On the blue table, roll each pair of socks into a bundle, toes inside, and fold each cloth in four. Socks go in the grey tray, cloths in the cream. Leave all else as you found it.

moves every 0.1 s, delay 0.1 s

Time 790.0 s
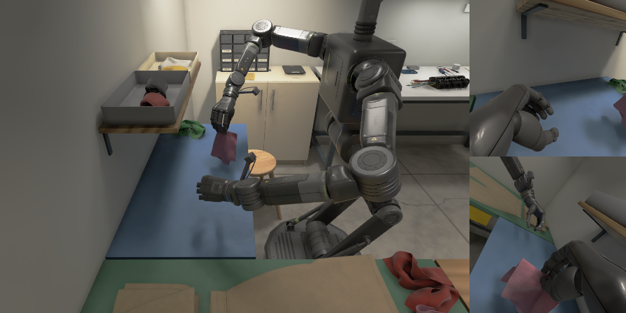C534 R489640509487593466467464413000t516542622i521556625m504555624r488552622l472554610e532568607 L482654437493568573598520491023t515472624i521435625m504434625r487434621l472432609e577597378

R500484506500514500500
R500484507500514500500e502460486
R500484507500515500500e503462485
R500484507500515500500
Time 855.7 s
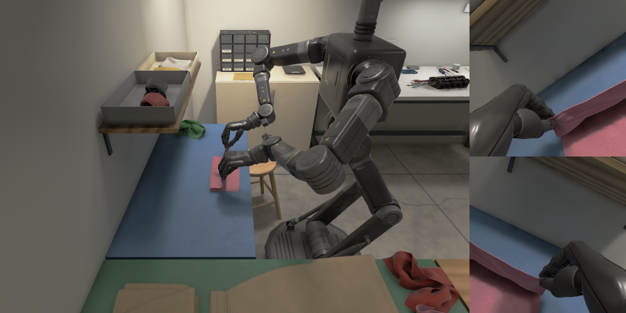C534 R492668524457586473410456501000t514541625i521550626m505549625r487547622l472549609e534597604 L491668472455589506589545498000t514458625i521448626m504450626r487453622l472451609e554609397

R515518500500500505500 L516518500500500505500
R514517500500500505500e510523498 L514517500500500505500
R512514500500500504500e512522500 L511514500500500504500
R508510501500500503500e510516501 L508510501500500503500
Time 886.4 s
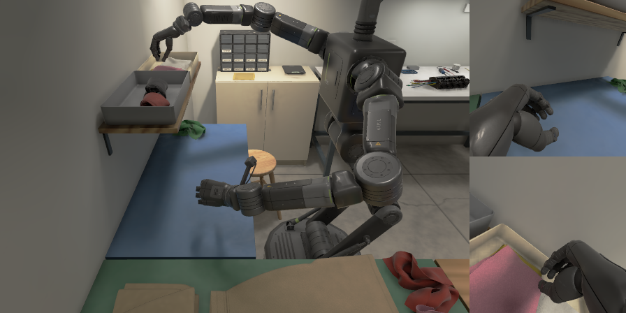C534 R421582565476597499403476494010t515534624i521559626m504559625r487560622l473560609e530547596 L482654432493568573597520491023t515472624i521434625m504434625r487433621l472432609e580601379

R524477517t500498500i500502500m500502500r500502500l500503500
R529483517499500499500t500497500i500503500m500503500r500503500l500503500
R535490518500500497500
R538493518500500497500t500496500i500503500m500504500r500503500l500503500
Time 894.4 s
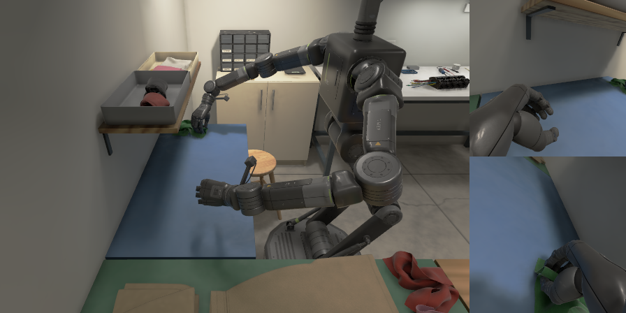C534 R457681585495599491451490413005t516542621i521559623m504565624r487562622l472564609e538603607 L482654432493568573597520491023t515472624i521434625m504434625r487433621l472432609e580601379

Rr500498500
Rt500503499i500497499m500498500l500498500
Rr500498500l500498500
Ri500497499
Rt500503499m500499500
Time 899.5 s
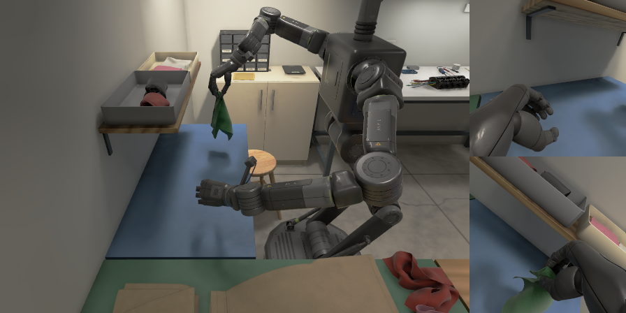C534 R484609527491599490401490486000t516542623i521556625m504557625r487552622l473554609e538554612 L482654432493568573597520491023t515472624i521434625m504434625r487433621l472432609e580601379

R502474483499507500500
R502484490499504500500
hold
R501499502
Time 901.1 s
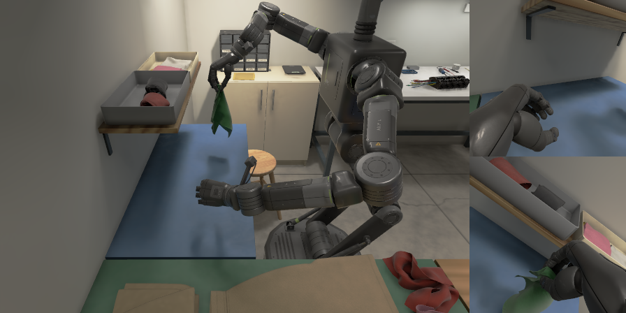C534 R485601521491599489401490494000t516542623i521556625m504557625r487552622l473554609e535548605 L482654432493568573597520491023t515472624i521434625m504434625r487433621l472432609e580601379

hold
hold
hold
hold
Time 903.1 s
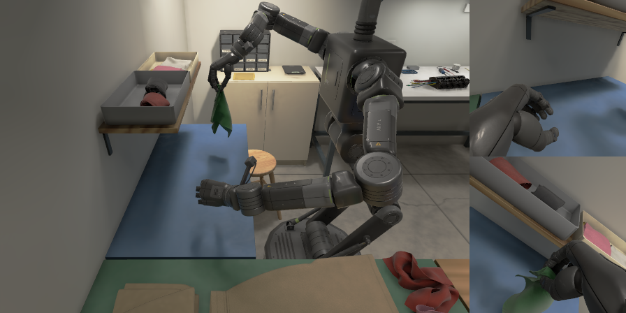C534 R485601521491599489401490494000t516542623i521556625m504557625r487552622l473554609e535548605 L482654432493568573597520491023t515472624i521434625m504434625r487433621l472432609e580601379

hold
hold
hold
hold
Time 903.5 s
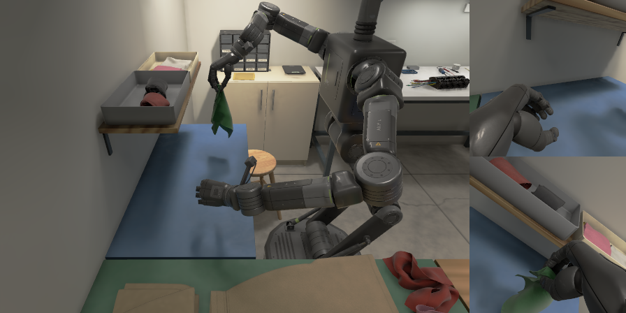C534 R485601521491599489401490494000t516542623i521556625m504557625r487552622l473554609e535548605 L482654432493568573597520491023t515472624i521434625m504434625r487433621l472432609e580601379

L501492516504497499500
L502485531508495497500
L503482537509494497500
L502481537509494497500
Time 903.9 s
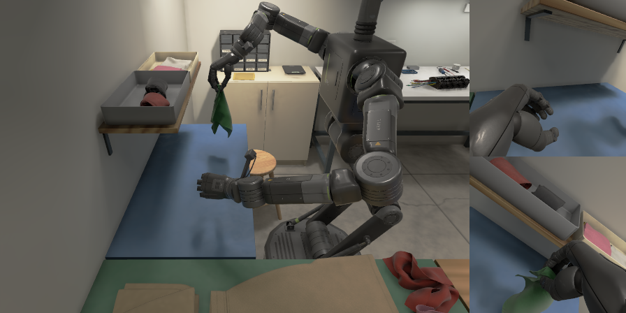C534 R485601521491599489401490494000t516542623i521556625m504557625r487552622l473554609e535548605 L482651439491564576598519495023t515472624i521434625m504434625r487433621l472432609e580601379

L502482537509494497500
L502482536509494497500
L503482537509493497500
L502482537509493497500
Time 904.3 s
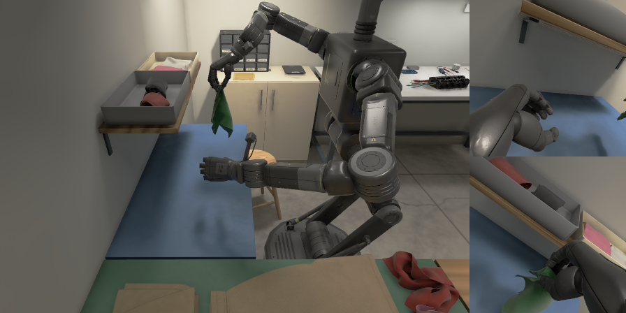C534 R485601521491599489401490494000t516542623i521556625m504557625r487552622l473554609e535548605 L482642456486552584599513508023t515472624i521434625m504434625r487433621l472432609e577598379

L502483537509494497500e484497506
L503483538509494497500e487507508
L503484537508494497500e489513509
L503484537508495497500e488518512
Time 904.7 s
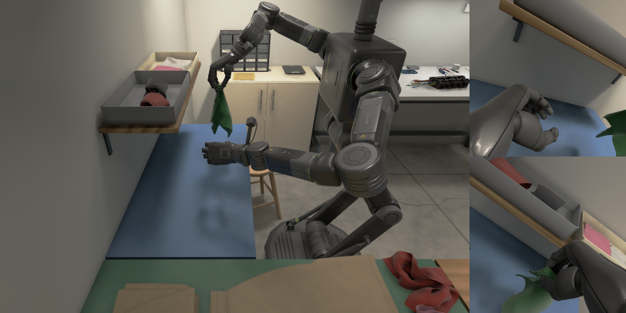C534 R484601521491599489401490494000t516542623i521556625m504557625r487552622l473554609e535548605 L483635470480543588598508518023t515472624i521434625m504434625r487433621l472432609e570597381

L500487535507495498500e488522515
L498491533506496500500e486522517
L497492533505497501500e485521519
L496493533505497500500e487525522
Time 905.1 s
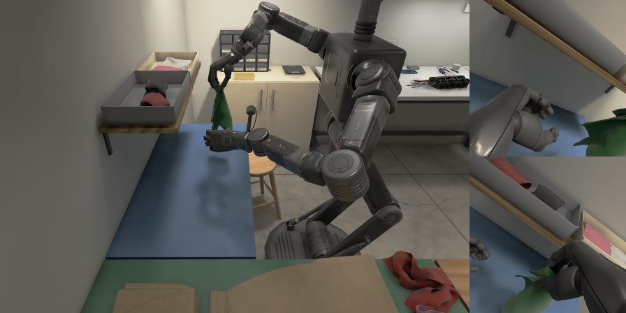C534 R485601521491599489401490494000t516542623i521556625m504557625r487552622l473554609e535548605 L482630487475533591596502526023t515472624i521434625m504434625r487433621l472432609e565605387

L496494533505497500500
L497495532504497500500
L497497526502498500500
L496500520
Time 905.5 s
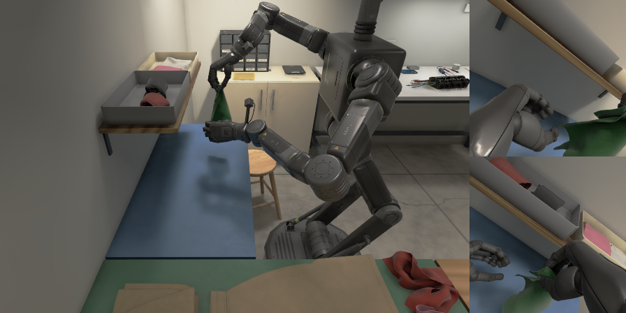C534 R485601521491599489401490494000t516542623i521556625m504557625r487552622l473554609e535548605 L480628501471527592595500530023t515472624i521434625m504434625r487433621l472432609e559615397

L495502516
L495502516
L496502517
L497502516
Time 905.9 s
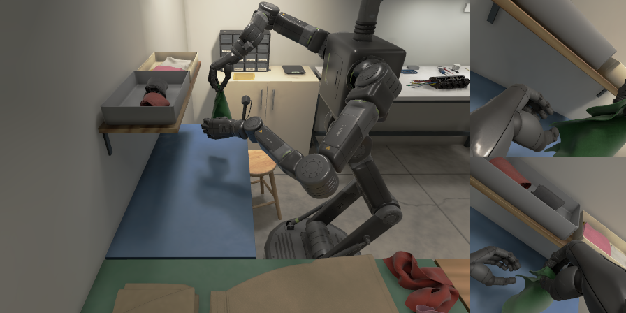C534 R485601521491599489401490494000t516542623i521556625m504557625r487552622l473554609e535548605 L478629508471527592595500530023t515472624i521434625m504434625r487433621l472432609e555619404

L498501510
hold
hold
Lt500498500i500501500m500502500r500502500l500502500
Lt500497500i501500500m500501500
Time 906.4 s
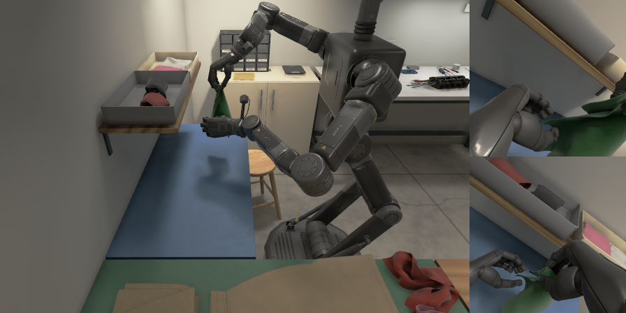C534 R485601521491599489401490494000t516542623i521556625m504557625r487552622l473554609e535548605 L476630512471527592595500530023t515472624i521434625m504434625r487433621l472432609e553621408

Lt500492498i500503499m500502499
Lt499500500i500499500m500501500
Lt500497499i500501500m500502500r500502500l501502500
Lt500502501i500499501
Li500503501
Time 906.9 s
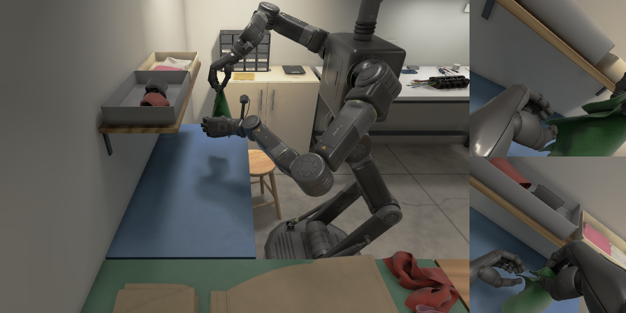C534 R485601521491599489401490494000t516542623i521556625m504557625r487552622l473554609e535548605 L476630512471527592595500530017t515468623i521435625m504437625r487436621l472434609e553621408

Lt500500501i500499500
Lt501493498i500503499m500503499
Lt500499500i500502500m500501500
Lt500496499i500504500m500501500r500502500l500502500
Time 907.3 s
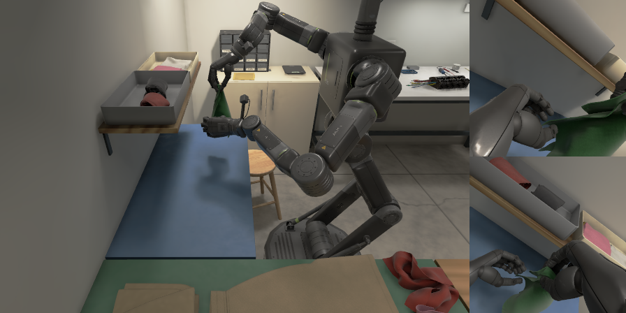C534 R485601521491599489401490494000t516542623i521556625m504557625r487552622l473554609e535548605 L476630512471527592595500530012t516465623i521437625m504439625r487437621l473435609e553621408

Lt499502501m500501500
Lt500499500i500500499m500501500
Lt500495498i500502499m500502499
Lt500501500i500500501m500499500r500502500l500502500
Lt500497499i500502500m500501500
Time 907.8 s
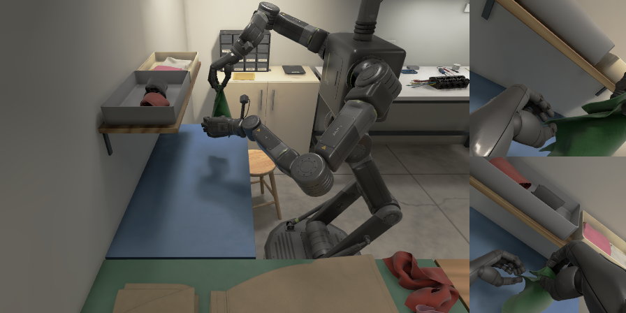C534 R485601521491599489401490494000t516542623i521556625m504557625r487552622l473554609e535548605 L476630512471527592595500530009t515464623i521440624m504440625r487439621l473437609e553621408

Lt500502502i500501501m500501501
Lt500500501i500501499m500500501
Lt501495499i500503499m500502500
Lt500499500i500501500m500501500
Lt500496499i500502500m500502499r500502500l500502500
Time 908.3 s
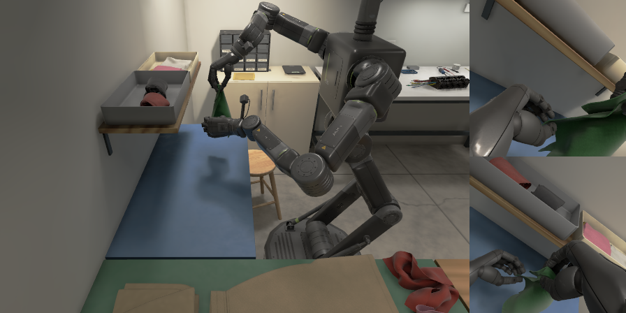C534 R485601521491599489401490494000t516542623i521556625m504557625r487552622l473554609e535548605 L476630512471527592595500530005t516461623i521443624m504441625r487441621l473439609e553621408

Lt499502501i500501501m500502500
Lt500498500i500500499m500501500r500505500l500505500
Lt501494498i500502499m500502499r500505500
Lt501488496i500505498m500504499l500504500
hold
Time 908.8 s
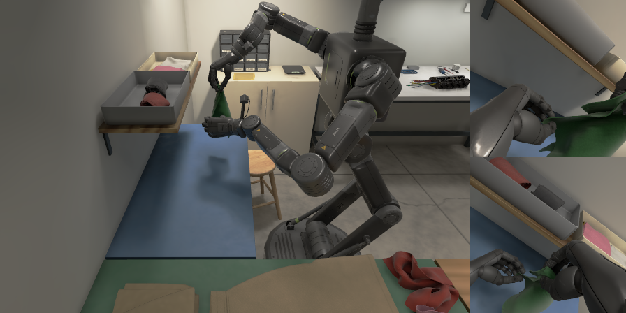C534 R485601521491599489401490494000t516542623i521556625m504557625r487552622l473554609e535548605 L476630512471527592595500530001t515460623i521444624m504443625r487445621l473443609e553621408

hold
Li499506498r500501500l500501500
Lt501491496
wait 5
L502498499
Le499497498
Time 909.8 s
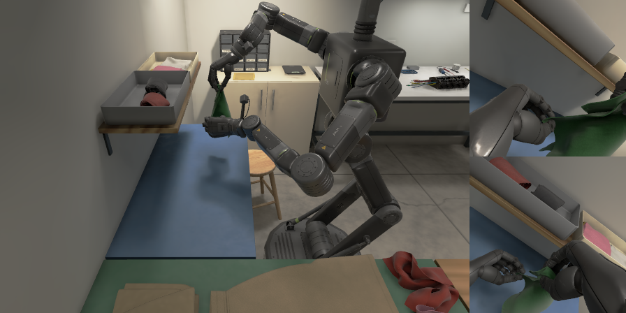C534 R485601521491599489401490494000t516542623i521556625m504557625r487552622l473554609e535548605 L476630512471527592595500530000t515458623i520444624m504446625r487448621l472446609e553621408

L501499500
hold
hold
R500502503493500499500 L503493494497501500500
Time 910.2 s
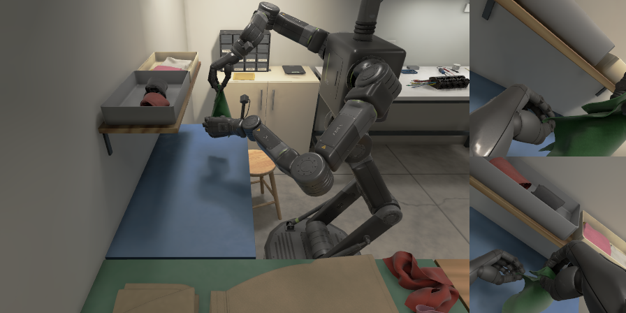C534 R485601521491599489401490494000t516542623i521556625m504557625r487552622l473554609e535548605 L476630512471527592595500531000t515458623i520444624m504446625r487448621l472446609e552620408

R499505505487500499500 L505486488494502499500
R500506507484499499500e511518524 L505484486492503499500
R500506506484499498500 L505485487492503499500
R500507506484498498500 L504484486492503499500
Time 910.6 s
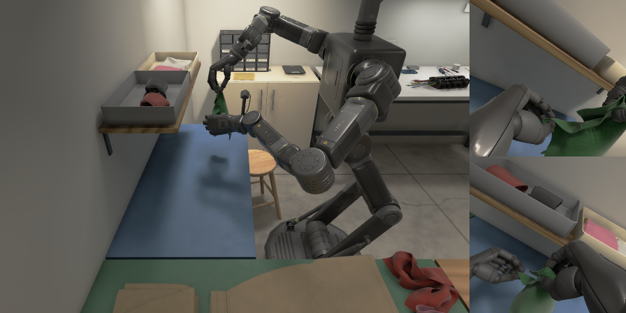C534 R484603522492596474401491495000t516542623i521556625m504557625r487552622l473554609e538554612 L478626508473534590596501528000t515458623i520444624m504446625r487448621l472446609e551612402

R499507505484498498500 L504484485492503499500
R499507505484499498500 L505484485492503499500
R499507505484499498500 L505484486492502498500e498467487
R499507505484499498500 L505484486492502498500
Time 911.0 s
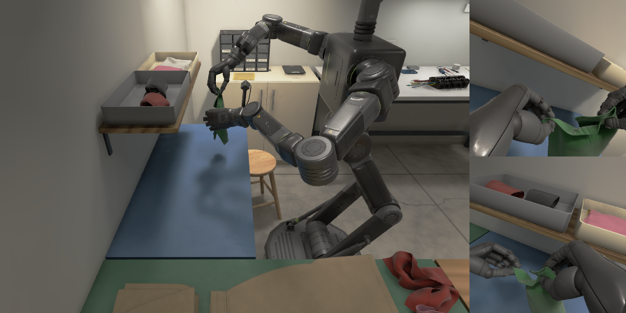C534 R484606523496589455400493494000t516542623i521556625m504557625r487552622l473554609e543563620 L479621502477544587597503524000t515458623i520444624m504446625r487448621l472446609e550600396

R499507505485499499500i499492497 L505484487491503499500
R500505504489499499500t501507498i499494498r500501500l500501500 L504486491491503499500
R501504503492500499500t500499500i500499499m501500500r500505500l499505500 L503487495490502499500
R501502501494500499500t500494502i500502500m500502501r500507500l500506500 L503487498489501499500
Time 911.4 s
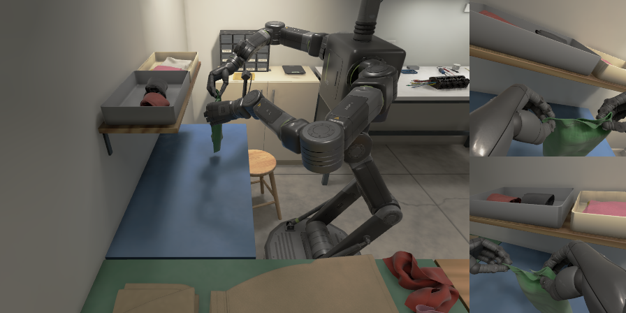C534 R483609525499576435400494494000t515542623i521556625m504557625r487552622l473554609e548570626 L481614496481556581598503520000t515458622i520444624m504446625r487448621l472446609e550587392

R501502501495500499500t500492501i500503500m500503501r500507500l500506500 L503487498489502499500
R501502501495500499500t500491501i500505500m500504500r500505500l500505500e503502503 L503487498489502499500
R501502501495500500500t500496500i500502500m500502500r500502500 L503488498489501499500
R501501501495500500500t500496500i500503500m500503500r500504500l500504500 L504487498490501499500t501491497
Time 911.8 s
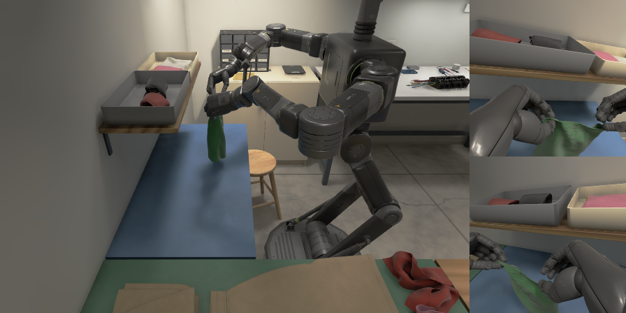C534 R483610525501570429400495494009t515535624i521559625m504559625r487560622l473561609e549572628 L482609494484569571598505517000t515458622i520444624m504446625r487448621l472446609e547578393

R501502501495500499500i500503500m500503500l500504500 L503488498490502499500
R501502501495499499500t500496500i500504500m500504500r500504500l500504500e501503500 L503488498489502499500e495479506
R501503502495499499500m500503500l500503500 L503487498488501499500e494479507
R502505505494500499500 L503487499487500499500e492477511
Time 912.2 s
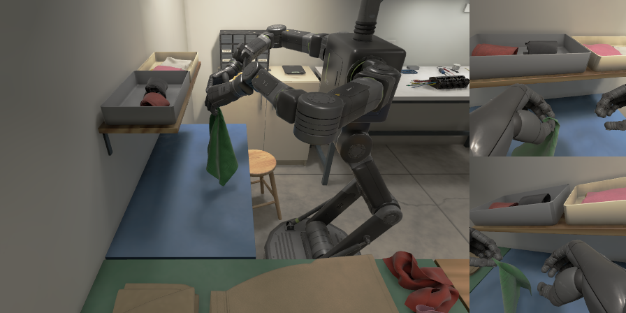C534 R483611525502564423400496494017t515531624i521563625m504563625r487564622l472566609e551574629 L483605493487579560599506514000t515457623i520444625m504446625r487448621l472446609e545570395

R503508509494500499500i500501500m500501500r500501500 L503488501485500499500e490477514
R503509511494500499500 L502487501483501500500
R503510512494500499500 L503488501482501499500
R503510511495500499500 L503488501483500499500
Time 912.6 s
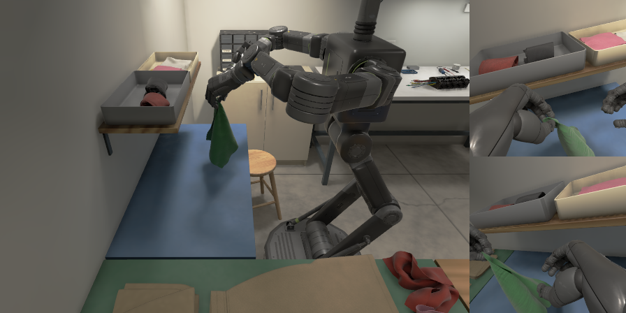C534 R483614528503557418400497494021t515529624i521565625m504565625r487565622l472567609e554576631 L484600492488590541599508512000t515457623i520443625m504446625r487448621l472446609e541561401

R503509510495500499500l500501500 L503488501483500499500
R503509509495500499500 L502489500484500499500
R502508509495500500500e504499502 L502490501486500499500
R502508509495500500500e510517504 L502491500486500500500
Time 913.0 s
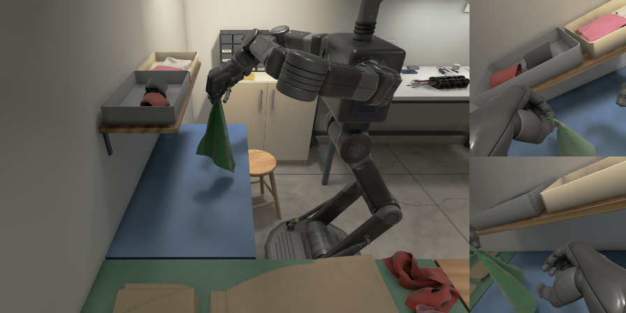C534 R484618533504550414400498494021t515529624i521565625m504565625r487565622l472568609e557576633 L485596492490598517599509510000t515457623i520443625m504446625r487448621l472446609e537552410

R502509509495500499500e514530506 L503490500484500500500
R504510510495499498500t500499500m500501500r500501500 L503489501483500499500
R504509511495499499500 L503488502483500499500
R503510511495500499500 L503490501483500499500
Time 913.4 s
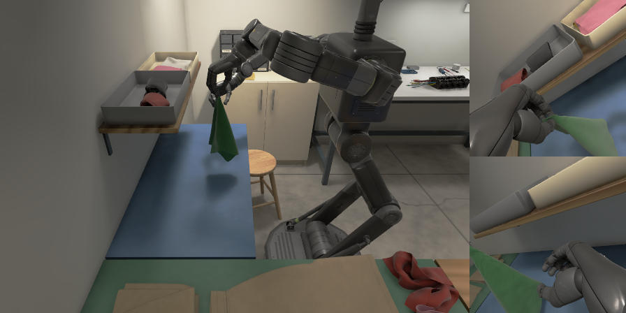C534 R485622537505544410400499494021t515529624i521565625m504565625r487565622l472568609e562587635 L485592492491599494599510508000t515457623i520443625m504446625r487448621l472446609e534544419

R503509510494500500500 L502490500483500500500
R502507507495500500500 L502492499487500500500
R502503503 Lt501491497e501492510
hold
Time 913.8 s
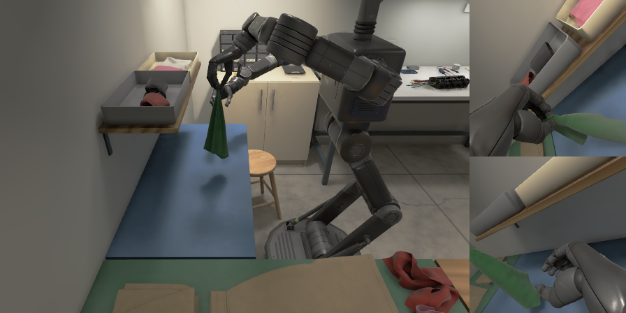C534 R486626542505536407400500494022t515528624i521565625m504566625r487566622l472568609e568598635 L486588491492595471599510505000t515457623i520443625m504446625r487448621l472446609e533538429

L501499498500500500500m500502499
Lr500501500l500501500
Li500507498
hold
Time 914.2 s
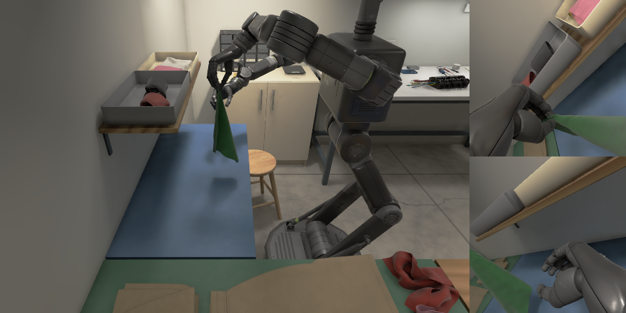C534 R486626542505536407400500494022t515528624i521565625m504566625r487566622l472568609e569598635 L486588491492595470599510505000t515457623i521443625m504446625r487448621l472446609e533537430

R501499498
Lm501503499
hold
hold
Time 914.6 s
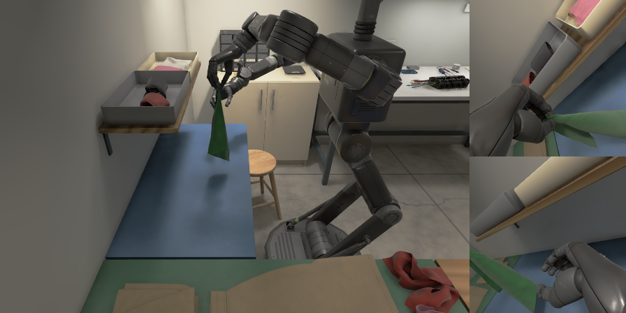C534 R486626542505536407400500494022t515528624i521565625m504566625r487566622l472568609e568598635 L486588491492595470599510505000t515457623i521443625m504446625r487449621l472447609e533537430

hold
hold
hold
hold
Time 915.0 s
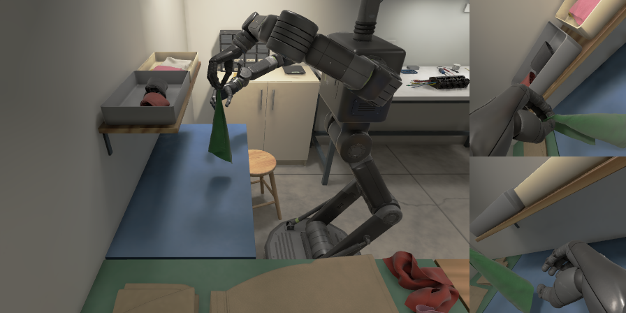C534 R486626542505536407400500494022t515528624i521565625m504566625r487566622l472568609e568598635 L486588491492595470599510505000t515457623i521443625m505446625r487449621l472447609e533537430

hold
hold
hold
hold
